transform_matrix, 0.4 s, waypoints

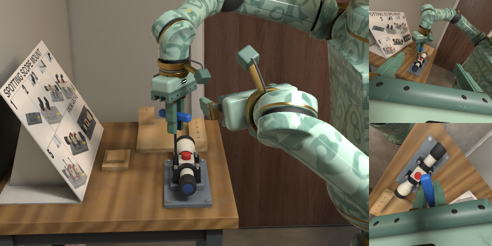R 502 -5 160, 0 0 -100, 56 83 0, 15. L 396 285 327, 19 -96 -18, -97 -21 10, 110. Base. Camera 510 1241 666, -2 -93 -37, -100 3 -1
right matrix: -0.830 0.558 0.000 0.502 0.558 0.830 0.000 -0.005 0.000 0.000 -1.000 0.160; gripper: 0.015
left matrix: 0.137 -0.971 0.194 0.396 -0.155 -0.215 -0.964 0.285 0.978 0.102 -0.180 0.327; gripper: 0.110
base: 0.000 0.000 0.000

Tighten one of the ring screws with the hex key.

right matrix: -0.764 0.646 -0.006 0.502 0.646 0.764 0.007 -0.006 0.009 0.002 -1.000 0.151; gripper: 0.000
